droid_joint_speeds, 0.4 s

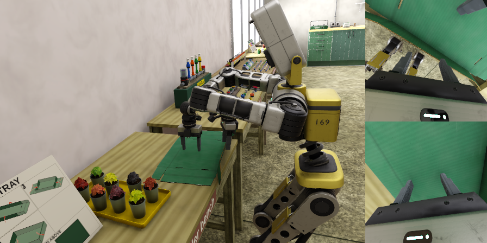R joints 99 17 -116 81 -77 69 -28, 492 -72 840, 0 0 -100, -100 5 0, 70. L joints 104 1 -106 109 92 -73 129, 314 -62 882, 11 1 -99, 37 -93 4, 70. Torso joints 359. Base. Camera 78 1131 1454, 33 -88 -35, -94 -32 -9

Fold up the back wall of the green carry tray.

[-0.13, -0.15, 0.13, -0.83, 0.16, 0.28, -0.79, 1.00, -0.05, 0.19, 0.00, -0.22, 0.12, -0.03, 0.18, 0.00, 0.001, 0.000, 0.000, 0.000]
